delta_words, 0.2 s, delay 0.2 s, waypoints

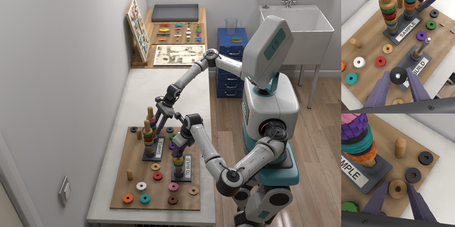R -138 1308 1513, -44 87 -23, -46 0 89, 51. L -9 1157 1170, -26 93 26, 70 0 71, 42. Base. Camera 1335, -2 62 78, 100 4 0

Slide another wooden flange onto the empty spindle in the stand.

R tipaway 0 close 40 L down 21 close 10 B500500500
